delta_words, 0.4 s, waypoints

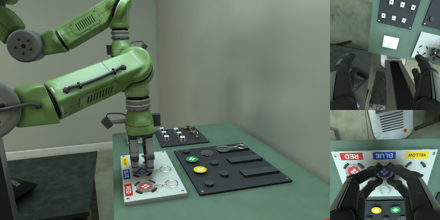R -70 299 599, 0 100 0, -21 0 98, 7, tips 19 -12 146, 18 11 146, -18 11 146, -18 -13 145. L -146 127 869, 0 100 0, 37 0 -93, 126, tips 18 74 147, 18 -74 147, -18 -74 147, -18 74 147. Base. Camera 319, -1 25 97, 100 3 0

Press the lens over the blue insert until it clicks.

R right 0 tipaway 0 open 4t500499502i500503501m500502501r500499501 L right 0 tipaway 0 B500500500
